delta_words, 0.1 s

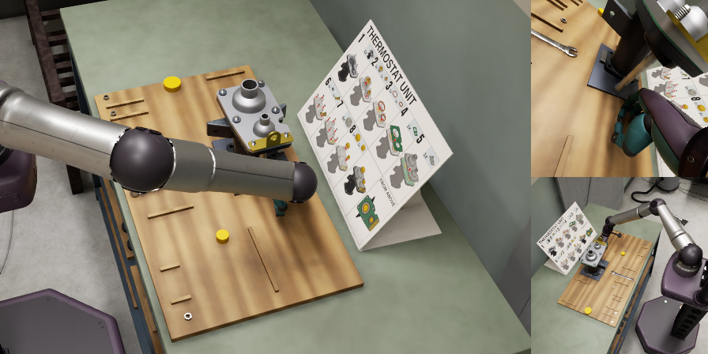R 91 1280 1046, 0 100 0, -5 0 100, 2, tips 17 34 106, 19 58 108, 7 45 63, -10 42 56, -22 41 51. Base. Camera 2104, 4 75 66, 100 -5 0

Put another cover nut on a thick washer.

R right 14 up 45 near 34 close 2t500504499i501495497m500500500r500502499l500500500
